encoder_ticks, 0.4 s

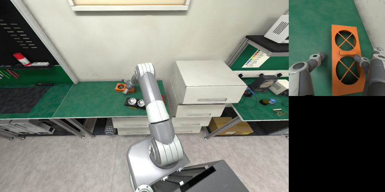R joints 8 63 0 77 56 36 -39, 825 25 864, 45 41 -79, 80 -59 15, 91, tips 0 -50 176, 30 114 166, 0 64 177, -30 119 162. Torso joints 828. Camera 8 126 1693, 59 -25 -77, -39 -92 0
2140,2763,2050,2921,2686,2459,1607,91,0,-50,176,30,114,166,0,64,177,-30,119,162,828

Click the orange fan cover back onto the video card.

2129,2785,2033,2893,2649,2509,1641,64,0,-59,175,30,124,158,0,56,178,-30,125,157,828
